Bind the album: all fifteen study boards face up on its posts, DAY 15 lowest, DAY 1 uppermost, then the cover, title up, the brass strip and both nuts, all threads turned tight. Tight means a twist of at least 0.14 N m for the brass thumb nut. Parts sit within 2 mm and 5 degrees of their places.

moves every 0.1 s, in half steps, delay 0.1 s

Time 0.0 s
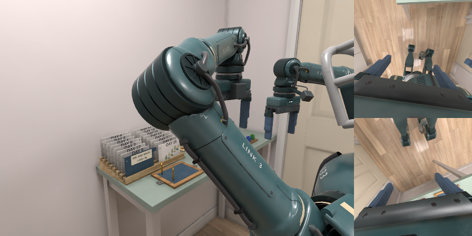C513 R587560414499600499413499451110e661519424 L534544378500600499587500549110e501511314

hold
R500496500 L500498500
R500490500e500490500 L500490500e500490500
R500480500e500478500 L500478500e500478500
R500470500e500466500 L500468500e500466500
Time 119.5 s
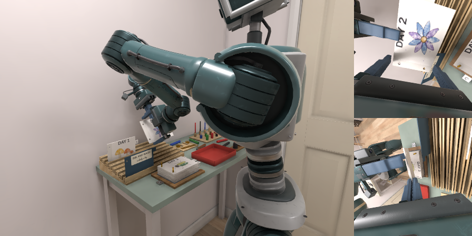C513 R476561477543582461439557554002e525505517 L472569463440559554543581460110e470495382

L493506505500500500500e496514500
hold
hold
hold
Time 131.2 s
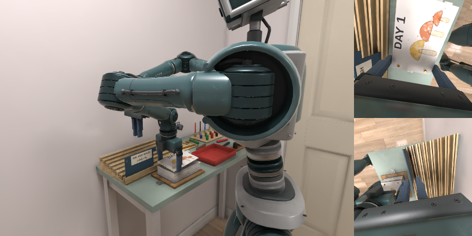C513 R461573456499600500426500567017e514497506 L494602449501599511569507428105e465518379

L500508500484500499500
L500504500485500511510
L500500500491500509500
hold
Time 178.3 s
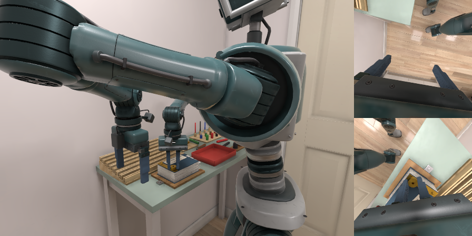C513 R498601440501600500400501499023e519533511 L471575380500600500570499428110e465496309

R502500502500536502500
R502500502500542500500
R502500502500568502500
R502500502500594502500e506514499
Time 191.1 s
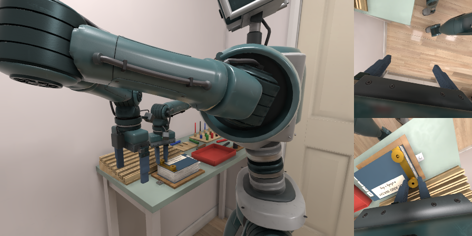C513 R486601452500600500409500459025e528542514 L471575380500600500570499428110e465497309

R502502502500616500500
R502502502502614500500
R504502502502614500500
R504502502500614500500
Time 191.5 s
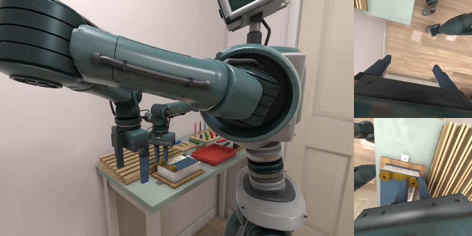C513 R485601452500600500415500552025e530548513 L471575380500600500570499428110e465497309

R504502502502614500500e507516495
R504502502502614500500
R504502502502614500500
R504502500502616500500
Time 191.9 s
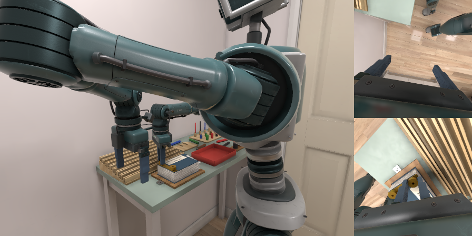C513 R485601452500600500484500599025e532552511 L471575380500600500570499428110e465497309

R504502500502616500500
R504502500502614502500
R504502500500614502500
R504502500500614500500e505510494
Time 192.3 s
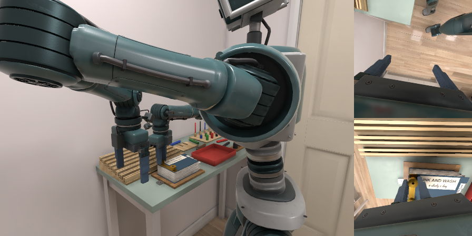C513 R485601452499600500565500576025e534558509 L471575380501600500570499428110e465497309

R504500500500614500500
R504500500500612500500e505516490
R504502500500598500511
R502500500500518500500
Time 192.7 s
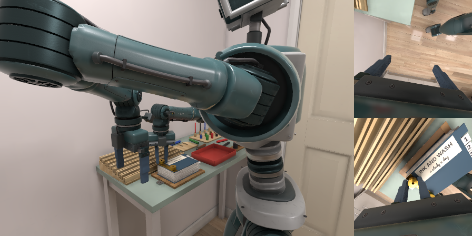C513 R485601452500600500600500501025e535561507 L471575380501600500570499428110e465497309

R502500500500432498500
R500500500500392498500
R498500500500384498500
R500500500500384498500
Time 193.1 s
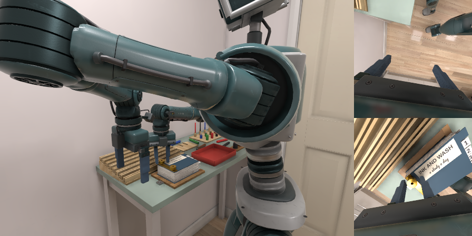C513 R486601452501600500588499547036e533556509 L471575380500600500570499428110e465497309

R500500500498384498500
R500500500498384498500
R500498500498384498500
R500498500498386500500
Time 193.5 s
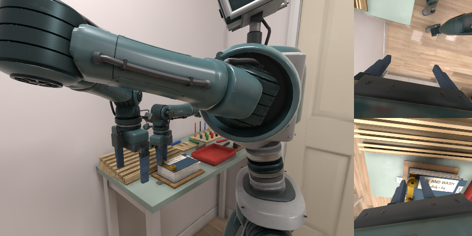C513 R486601452501600500521500598036e531551512 L471575380500600500570499428110e465497309

R500500500500384500500
R500500500500384498500
R498500500500384498500
R498500500498386498500
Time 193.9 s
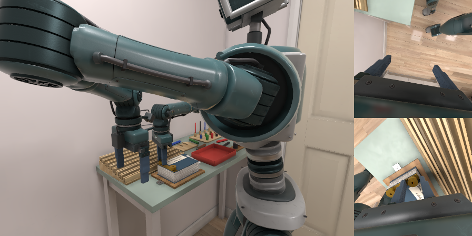C513 R486601452500600500438500578036e530546513 L471575380500600500570499428110e465497309

R500500500498384498500
R500500500500384498500
R500500500500384498500
R500500498498384498500
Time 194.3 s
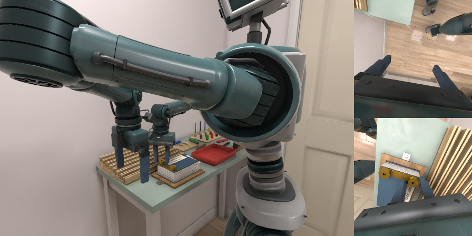C513 R486601452500600500400500503036e528542514 L471575380500600500570499428110e465497309

R500500500498384498500e491474505
R500500500500384498500
R500500500500386498500
R500500500498384498500
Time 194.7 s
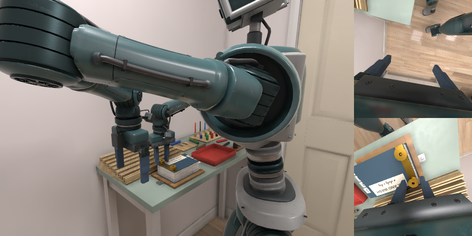C513 R486601452501600500426500433036e527538515 L471575380500600500570499428110e465497309

R500500502500386498500
R500500500500386500500
R500500498498384498500
R500498500500384498500
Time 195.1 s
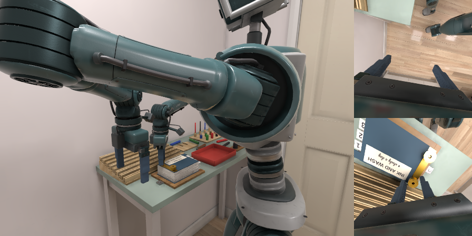C513 R486601452500600500515500401036e525534515 L471575380500600500570499428110e465497309

R500500500500400498484
R500500500500482500500
R500500500500568502500
R500500500500608502500
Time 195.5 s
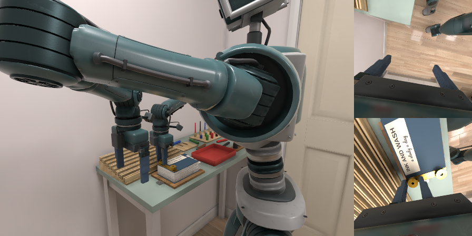C513 R486601452500600500558500418026e525533515 L471575380500600500570499428110e465497309

R500500500500616502500
R500500500500616502492e504510498
R500500502500616500500
R500500502500616500500
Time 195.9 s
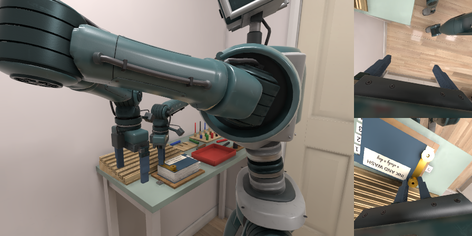C513 R486601452500600500467500406025e526536515 L471575380500600500570499428110e465497309

R500500502502616502500
R502500500502616502500
R502500500502614502500
R502500500500614502500
